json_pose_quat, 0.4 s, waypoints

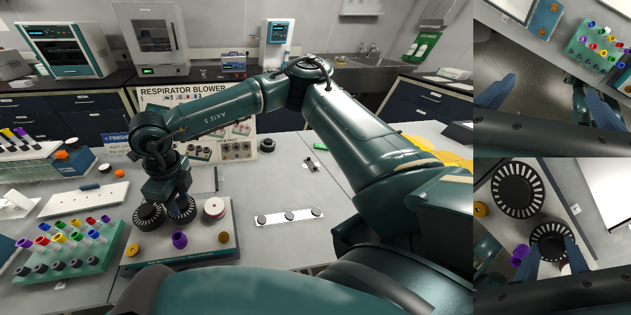R 372 -3 120, 0 1 -100, 80 -60 0, 38. L 373 424 265, 0 0 -100, 0 -100 0, 110. Base. Head -26 41. Camera 105 -37 475, 68 -33 -66, -43 -90 0
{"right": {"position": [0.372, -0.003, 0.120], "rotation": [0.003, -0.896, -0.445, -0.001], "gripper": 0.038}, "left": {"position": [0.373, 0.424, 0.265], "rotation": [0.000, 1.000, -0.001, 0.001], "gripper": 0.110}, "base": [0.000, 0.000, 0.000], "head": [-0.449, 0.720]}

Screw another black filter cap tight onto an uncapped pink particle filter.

{"right": {"position": [0.373, -0.004, 0.116], "gripper": 0.030}, "head": [-0.436, 0.718]}
